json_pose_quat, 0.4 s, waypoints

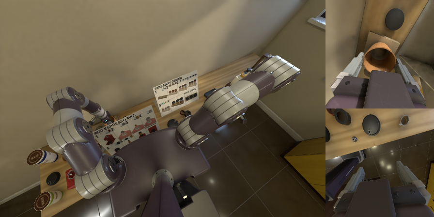R 96 -545 228, 0 0 -100, 0 -100 0, 94. L 464 246 97, 0 0 -100, -97 -26 0, 89. Base. Camera 0 -27 936, 42 -18 -89, -40 -91 0
{"right": {"position": [0.096, -0.545, 0.228], "rotation": [0.001, -1.000, 0.000, 0.001], "gripper": 0.094}, "left": {"position": [0.464, 0.246, 0.097], "rotation": [0.002, -0.793, 0.609, 0.001], "gripper": 0.089}, "base": [0.000, 0.000, 0.000]}

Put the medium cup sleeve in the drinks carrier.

{"right": {"rotation": [0.000, -1.000, 0.000, 0.001]}, "left": {"position": [0.464, 0.246, 0.103], "gripper": 0.094}}
